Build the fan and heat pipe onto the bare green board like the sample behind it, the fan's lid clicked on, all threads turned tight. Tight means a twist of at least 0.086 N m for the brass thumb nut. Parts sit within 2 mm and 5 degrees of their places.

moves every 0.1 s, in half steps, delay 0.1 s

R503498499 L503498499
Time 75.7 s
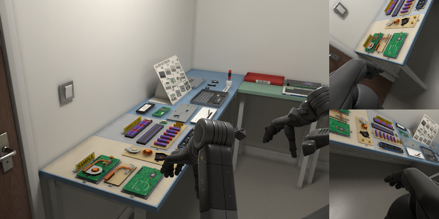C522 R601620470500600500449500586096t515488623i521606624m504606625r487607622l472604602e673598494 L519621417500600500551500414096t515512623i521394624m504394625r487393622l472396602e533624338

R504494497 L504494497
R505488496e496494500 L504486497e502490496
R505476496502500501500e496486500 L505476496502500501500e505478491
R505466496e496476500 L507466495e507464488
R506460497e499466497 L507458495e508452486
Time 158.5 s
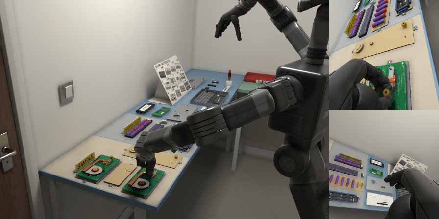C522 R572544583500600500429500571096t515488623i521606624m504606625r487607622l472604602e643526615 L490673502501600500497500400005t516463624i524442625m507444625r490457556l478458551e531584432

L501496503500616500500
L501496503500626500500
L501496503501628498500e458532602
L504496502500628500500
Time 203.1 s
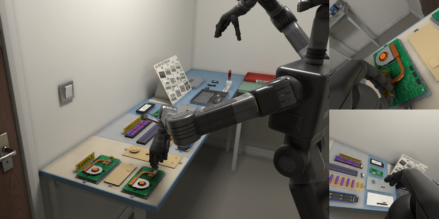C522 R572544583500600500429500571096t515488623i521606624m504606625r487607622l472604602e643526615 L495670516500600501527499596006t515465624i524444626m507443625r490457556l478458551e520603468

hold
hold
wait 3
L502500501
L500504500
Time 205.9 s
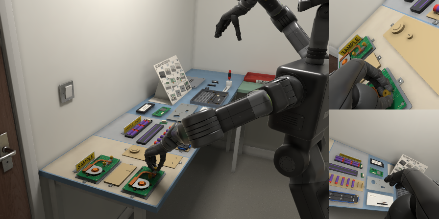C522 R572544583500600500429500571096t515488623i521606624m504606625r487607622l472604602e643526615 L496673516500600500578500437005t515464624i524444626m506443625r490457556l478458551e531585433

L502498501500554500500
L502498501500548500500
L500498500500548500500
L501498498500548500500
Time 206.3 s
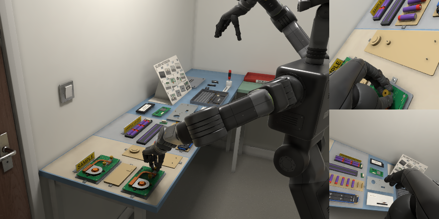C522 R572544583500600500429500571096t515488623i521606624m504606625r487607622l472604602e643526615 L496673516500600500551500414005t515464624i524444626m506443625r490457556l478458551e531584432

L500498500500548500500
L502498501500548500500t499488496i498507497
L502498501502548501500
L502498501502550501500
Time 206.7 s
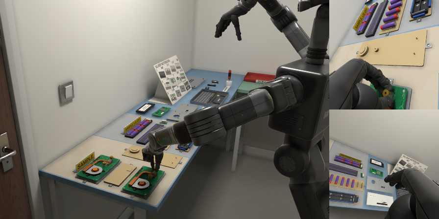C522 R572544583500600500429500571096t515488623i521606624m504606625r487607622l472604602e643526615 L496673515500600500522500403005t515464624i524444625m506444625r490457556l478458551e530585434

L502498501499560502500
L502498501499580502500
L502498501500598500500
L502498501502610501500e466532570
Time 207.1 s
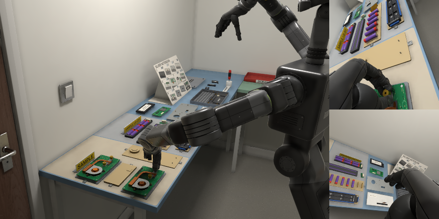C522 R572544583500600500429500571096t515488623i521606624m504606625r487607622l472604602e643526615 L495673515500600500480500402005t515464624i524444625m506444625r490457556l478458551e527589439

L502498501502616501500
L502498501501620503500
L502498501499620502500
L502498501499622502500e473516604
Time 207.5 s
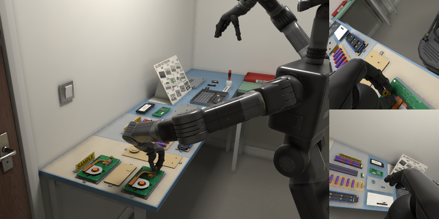C522 R572544583500600500429500571096t515488623i521606624m504606625r487607622l472604602e643526615 L495673515500600502419501442005t515464624i524444625m506444625r490457556l478458551e521595456

L502498501499622502500
L502498501498620504500e483496589
L502498501498622504500
L502498501498622504500
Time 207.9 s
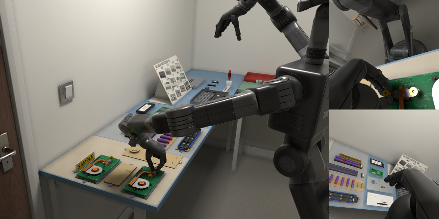C522 R571544583500600500429500571096t515488623i521606624m504606625r487607622l472604602e643526615 L495673516500600502401500515005t515464624i524445625m506444625r490457556l478458551e517595472

L502498501498616504500e493488546
L502498501498602504500
L502498501498580504500
L502498501499548502500
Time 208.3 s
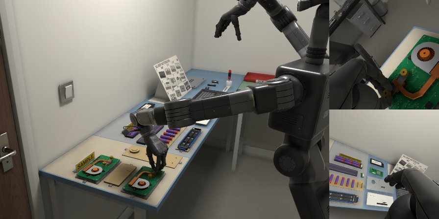C522 R572544583500600500429500571096t515488623i521606624m504606625r487607622l472604602e643526615 L495673516500600501440499580005t515464624i524444625m506444625r490457556l478458551e516593478

hold
hold
hold
L503496499500492500500t499492497i499504498m500504498
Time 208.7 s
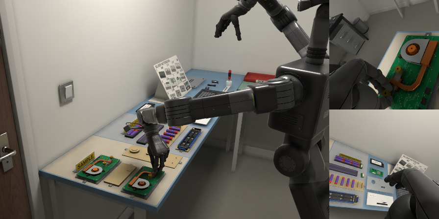C522 R572544583500600500429500571096t515488623i521606624m504606625r487607622l472604602e643526615 L495673516500600501447499585005t515464624i524444625m506444625r490457556l478458551e516593478

L503494499500484500500t500498500i500501500m500501500
L503492499500472500500t500501500i500499500m500499500
L503492499500458500500t500501500i500498500m500499500
L503494499500428500500t500502500i500498500m500498500
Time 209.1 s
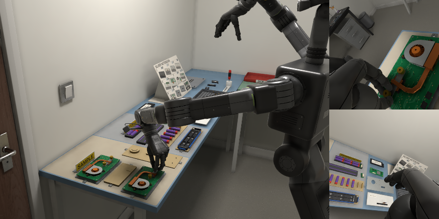C522 R571544583500600500429500571096t515488623i521606624m504606625r487607622l472604602e643526615 L495672516500600501434500575009t515466625i524443625m506442626r490457556l478458551e516593478

L503496499500396500500t500502500i500498500e503508474
L503498499500378500500t500504499i500495500m500495499r500501502l500501501
L504498497500372500500t500503500i500494500r500503503l501503503
L504498497501372498500i500496500r500501505l501502505e514498416
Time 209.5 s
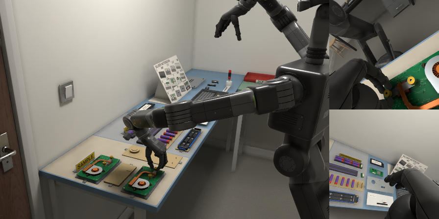C522 R572544583500600500429500571096t515488623i521606624m504606625r487607622l472604602e643526615 L495672516500600500401500512016t515469624i524438625m506438625r490458557l478460552e517595470

L504496497501372498500r500501503
L503496499501372498500r500499505l500500502
L504496500500374500500r500501505l500500502
L504496500502372501500r500501505e535466394
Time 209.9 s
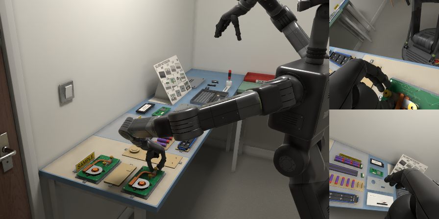C522 R572544583500600500429500571096t515488623i521606624m504606625r487607622l472604602e643526615 L495672515500600500424500435019t515470625i524436625m506436625r490459563l478461556e522593452

L506496501502376501500l500500502
L505496498502390501500l500500502
L506496501502408501500
L504498500502418501500l501500502
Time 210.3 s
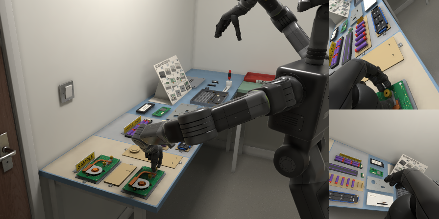C522 R572544583500600500429500571096t515488623i521606624m504606625r487607622l472604602e643527615 L495672515500600500486500401019t515470625i524436625m506436625r490460566l478461559e528586437

L504500502500430500500
L504498502501440498500
L504496502501448498500
L504496502500450500500
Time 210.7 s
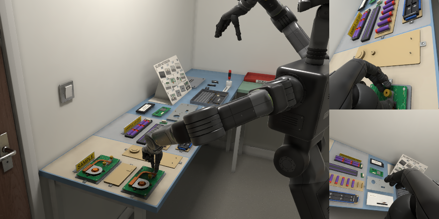C522 R572544583500600500429500571096t515488623i521606624m504606625r487607622l472604602e643527615 L496672515500600500527500404019t515470625i524436625m506436625r490460566l479461560e531584433

L504496502500452500500
L504498502500450500500
L504498502500446500500
L501498503500442500500
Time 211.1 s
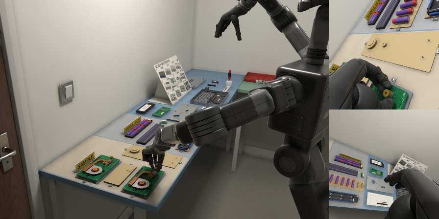C522 R572544583500600500429500571096t515488623i521606624m504606625r487607622l472604602e643527615 L496672515501600500556500417019t515470625i524436625m506436625r490460566l479461560e532584432

L501498503502440501500
L499498502502434501500
L499496502500414500500
L501496503500392500500
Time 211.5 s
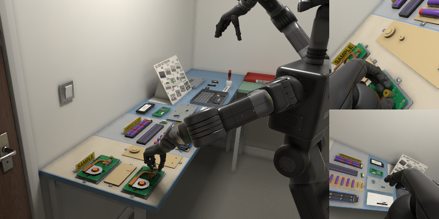C522 R572544583500600500429500571096t515488623i521606624m504606625r487607622l472604602e643527615 L496672515500600501586500449019t515470625i524436625m506436625r490460566l479461560e530586434

L503498504500378500500e463540571
L501498503500374500500
L498496504498372499500
L502498501499370497500
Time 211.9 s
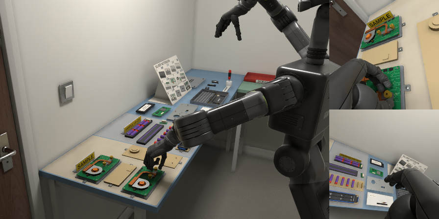C522 R572544583500600500429500571096t515488623i521606624m504606625r487607622l472604602e643526615 L495672516500600502597500526019t515470625i524436625m506436625r490460566l479461560e524594448

L502500501499370497500
L503500499499370497500e485540590
L504500500497370496500
L504496502499376497500
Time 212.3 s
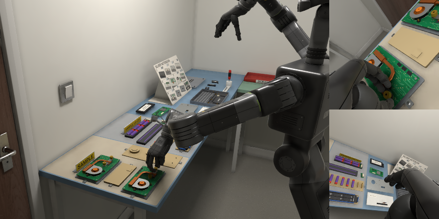C522 R572544583500600500429500571096t515488623i521606624m504606625r487607622l472604602e643526615 L495672516499600501545499589019t515470625i524436625m506436625r490460566l479461560e520602465

L506500501499402497500
L504502500498434499500
L504502500500466500500
hold
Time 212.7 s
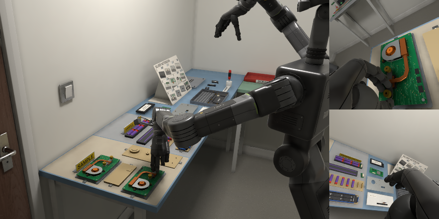C522 R571544583500600500429500571096t515488623i521606624m504606625r487607622l472604602e643526615 L495673516500600501497499600019t515470625i524436625m506436625r490460566l479461560e521607471

L503498499
hold
L503498499
Lt500494500i500505500m500504500
hold
Lt500494500i500505500m500504500
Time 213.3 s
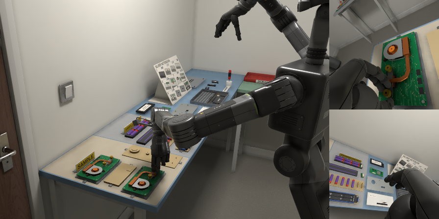C522 R572544583500600500429500571096t515488623i521606624m504606625r487607622l472604602e643526615 L496673516500600501496499600015t515468625i524438626m506438625r490460566l479461560e521607471

Lt500494500i500506500m500504500
Lt500499499i500502500m500504500
Li499500499m500504500
Lt501494499i499503499m500501500
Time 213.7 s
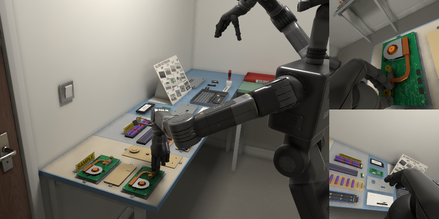C522 R572544583500600500429500571096t515488623i521606624m504606625r487607622l472604602e643526615 L496673516500600501496499600008t514465625i525442626m506442625r490460566l479461560e521607471

Lt501488497i499506498m500502498r500500498l500500498
Lt502486496i499507498m500503498r500500497l500500497
hold
L503498499500508500500r500500497l501500497
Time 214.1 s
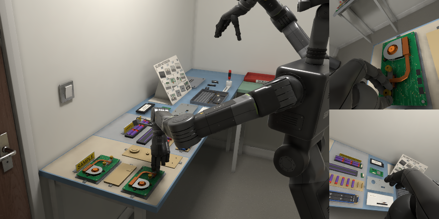C522 R572544583500600500429500571096t515488623i521606624m504606625r487607622l472604602e643526615 L496673516500600501496499600006t514463625i524443626m506442625r490460564l479461558e521607471

L504498497500524500500t502489497m500504498r500500497
L504498497500554500500l501499498e495480479
L504498497499588502500i498507498r500500497l500500498
L504498497499614502500t501487496l500500498
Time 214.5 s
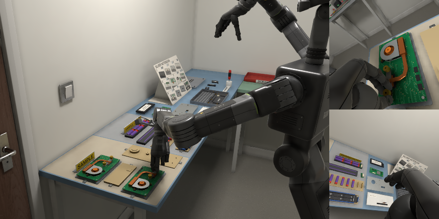C522 R572544583500600500429500571096t515488623i521606624m504606625r487607622l472604602e643526615 L496673516500600501518499598005t515463625i524443625m506443624r490460561l479460555e520604468

L504498497499624502500t500485495i498508498m500504498r500500497l500500498
L502498496499628502500l500499498
L502498496501628503500r500499498
L502498496502628501500l500499499
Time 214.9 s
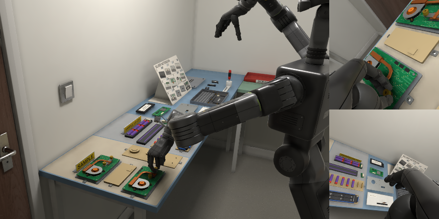C522 R572544583500600500429500571096t515488623i521606624m504606625r487607622l472604602e643526615 L496673516500600501583500555005t515463625i524443626m506443624r491460558l479460552e522598453

L501498498502626501500
L501498498499626502500r499499499l500499499
L501498498501628503500
L501498498501616503500
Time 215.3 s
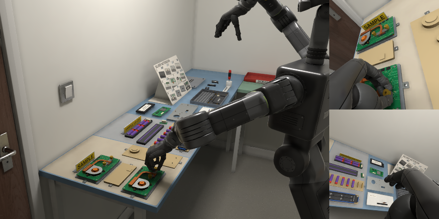C522 R572544583500600500429500571096t515488623i521606624m504606625r487607622l472604602e643526615 L496673515500600500597500477005t515463625i524443626m506443624r490459557l478459551e529589437

L499498497502592501500t500486495r500498499
L500498500500572500500
L500498500500562500500
L500498500500558500500
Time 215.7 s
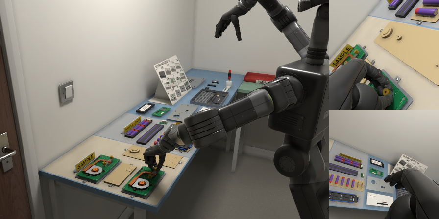C522 R572544583500600500429500571096t515488623i521606624m504606625r487607622l472604602e643526615 L496673515500600500568500427005t515462624i524442626m506442625r490457556l478459551e532585432

L500498500502554501500
L500498500502550501500
L500498500502548501500
L499498502500548500500t499487496m500506498
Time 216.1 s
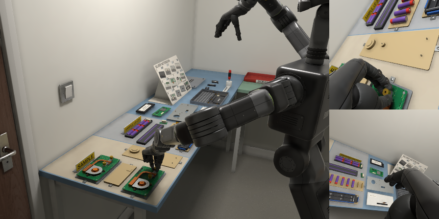C522 R572544583500600500429500571096t515488623i521606624m504606625r487607622l472604602e643526615 L496673515500600501539501408005t515462624i524442626m506442625r490457556l478459551e531584432

L499498502499548502500e488498514
L501498503499556502500
L502498501499566502500
L501498503500574500500
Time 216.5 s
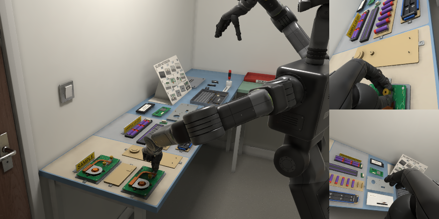C522 R572544583500600500429500571096t515488623i521606624m504606625r487607622l472604602e643527615 L495673515500600500501500400005t515462625i524442626m507442625r490457556l478459551e529585436

L501498503500586500500
L501498503502604501500
L501498503502620501500
L503498504500628500500
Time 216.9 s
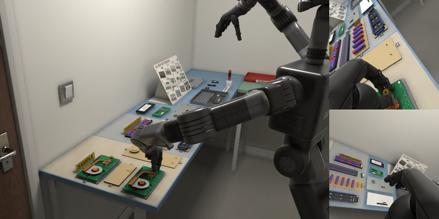C522 R572544583500600500429500571096t515488623i521606624m504606625r487607622l472604602e643527615 L495673515500600501450501413005t514462625i524442626m507442625r490457556l478459551e524590446

L503498504499628502500
L503498504499628502500
L505498503499628502500e481512601
L505498503498628504500
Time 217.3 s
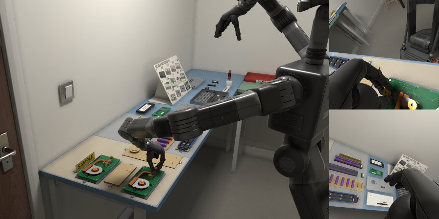C522 R571544583500600500429500571096t515488623i521606624m504606625r487607622l472604602e643526615 L495673516500600502403501477005t514463625i524443626m507443625r490457556l478459551e518595465

L505498503498628504500
L505498503498630504500e492492560
L504498500498620504500
L504498500498602504500
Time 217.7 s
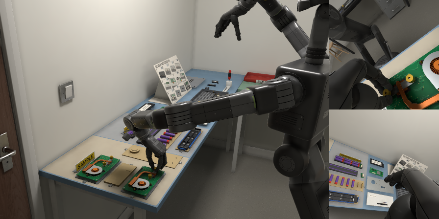C522 R571544583500600500429500571096t515488623i521606624m504606625r487607622l472604602e643526615 L495673516500600502417499556005t514463625i524443626m507443625r490457556l478459551e517594476

L504498500497572501500
L504498500497538501500
hold
hold
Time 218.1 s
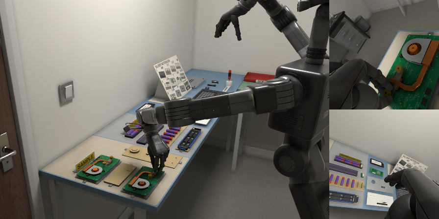C522 R572544583500600500429500571096t515488623i521606624m504606625r487607622l472604602e643526615 L495673516501600501446500584005t514463625i524443626m507443625r490457556l478459551e516593478

hold
L504496500499494502500t500493498i500504499m500502499
L504494500499486502500t500499500i500501500m500501500
L503494499499474502500t500501500i500499500m500499500
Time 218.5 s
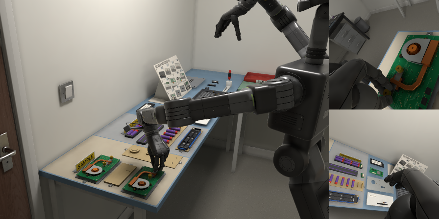C522 R571544583500600500429500571096t515488623i521606624m504606625r487607622l472604602e643526615 L495673516501600501442500581007t514465626i525442626m507442625r490457556l478459551e516594478

L503494499502458501500t500501500i499498500m500498500
L503496499502426501500t500502499i499498499m500497499e501504487
L501496498500396500500t500502500i499497500m500497500
L499496497498378499500t500506499i500494499m500494500r500501504l500500502
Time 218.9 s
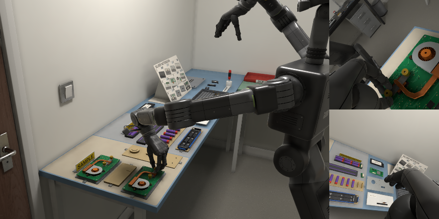C522 R572544583500600500429500571096t515488623i521606624m504606625r487607622l472604602e643526615 L496672516500600501414499552012t514467625i524440626m507440625r490457556l478459551e517594476

L499496497500372500500t501505499i500496500m500497501l500501503
L501498498500372500500t501502499r500502507l501502506e512496420
L502498496500372500500
L504498497501372498500r500499503l500500503
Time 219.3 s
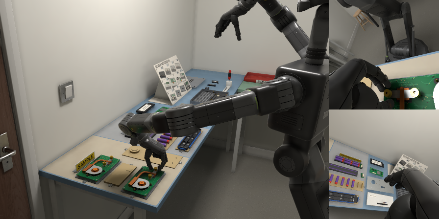C522 R571544583500600500429500571096t515488623i521606624m504606625r487607622l472604602e643526615 L495673516500600500404500472019t515471624i524436626m507436626r490459563l479460556e519595462

L504496497501372498500r500500502l500500502
L503496499502372501500r500500502l500500502
L503496499502374501500r500501502e541462401
L505496498502388501500
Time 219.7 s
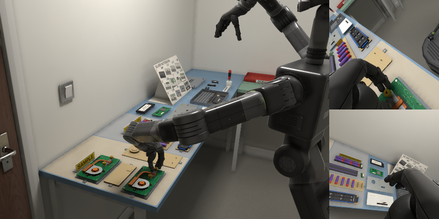C522 R572544583500600500429500571096t515488623i521606624m504606625r487607622l472604602e643526615 L495673515500600500456500410019t515470624i524436626m507437626r490459565l479460559e525590443

L505496498500404500500r500501501
L504498500500418500500
L504498500500430500500
L504498502502442501500
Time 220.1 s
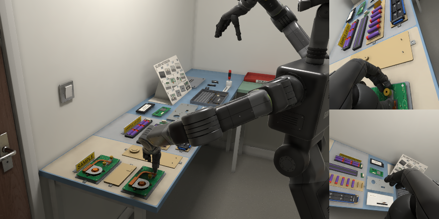C522 R572544583500600500429500571096t515488623i521606624m504606625r487607622l472604602e643526615 L495673515500600500511500401019t515470624i524436626m507437626r490460566l479460559e530585434

L504496502502448501500
L505498503500452500500
L504496502500452500500
L504498502500450500500
